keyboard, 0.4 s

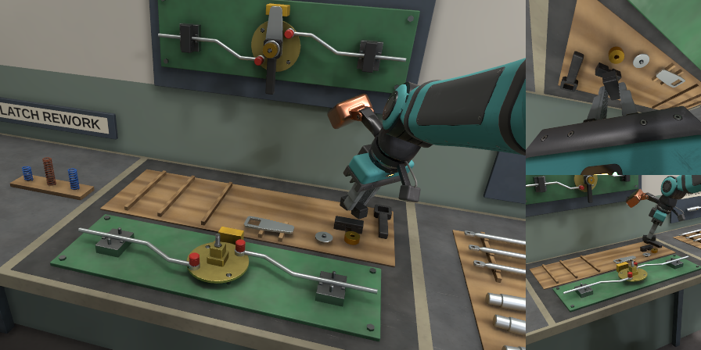R 202 402 708, -20 91 36, -87 0 -50, 21. Camera 480, 2 45 89, 100 -5 0

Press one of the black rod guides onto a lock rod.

> a33 r5 s89 e24 x21
